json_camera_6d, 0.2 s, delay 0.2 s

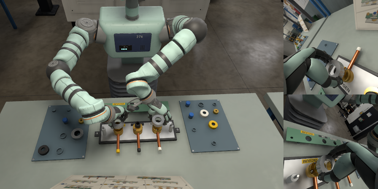R -97 110 796, -2 65 76, 70 -53 48, 46, tips 13 9 105, 20 67 106, 5 67 105. L 67 107 807, -3 65 76, -96 -23 16, 45, tips 13 -11 104, 20 -69 105, 6 -69 106. Base. Camera 771, 2 -66 -75
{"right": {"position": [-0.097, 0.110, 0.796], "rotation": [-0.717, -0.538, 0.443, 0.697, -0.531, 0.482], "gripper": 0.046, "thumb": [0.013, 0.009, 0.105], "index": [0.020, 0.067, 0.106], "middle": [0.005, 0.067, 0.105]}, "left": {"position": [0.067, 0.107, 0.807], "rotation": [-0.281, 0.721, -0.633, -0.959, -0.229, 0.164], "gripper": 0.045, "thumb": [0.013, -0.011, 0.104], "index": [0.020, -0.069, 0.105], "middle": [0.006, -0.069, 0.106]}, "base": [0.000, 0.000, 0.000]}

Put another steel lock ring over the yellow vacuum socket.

{"right": {"position": [-0.101, 0.125, 0.815], "rotation": [-0.717, -0.538, 0.443, 0.697, -0.531, 0.482], "gripper": 0.031, "thumb": [0.014, 0.026, 0.103], "index": [0.020, 0.058, 0.105], "middle": [0.005, 0.058, 0.103]}, "left": {"position": [0.067, 0.121, 0.824], "rotation": [-0.281, 0.722, -0.633, -0.959, -0.229, 0.164], "gripper": 0.030, "thumb": [0.014, -0.030, 0.101], "index": [0.019, -0.059, 0.104], "middle": [0.005, -0.060, 0.104]}, "base": [0.000, 0.000, 0.000]}
